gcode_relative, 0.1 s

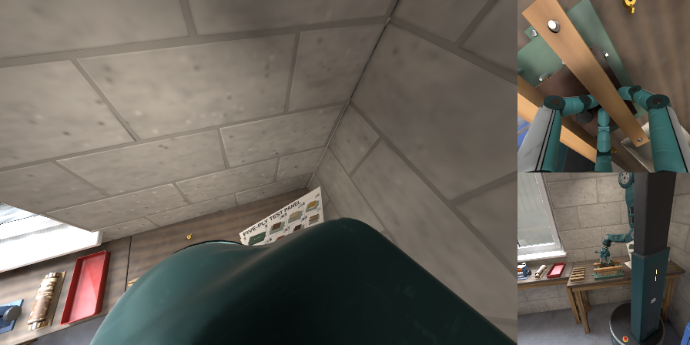R 277 112 81, 5 -12 -99, 4 -99 12, 26, tips 0 -16 147, 29 16 153, -13 8 147. Base. Camera 83 -47 968, 41 -37 -83, -66 -75 0

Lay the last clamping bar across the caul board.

G91 G1 X0.2 Y0.0 Z-1.6 A0.0 B0.0 C0.0 S11.0
